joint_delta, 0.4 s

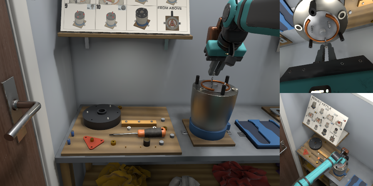R joints -11 -25 118 3 57 -7, 500 94 241, 48 14 -87, -28 96 0, 12. Base. Camera -226 185 451, 89 22 -41, 25 -97 3

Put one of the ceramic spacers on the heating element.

R501500510501491498497
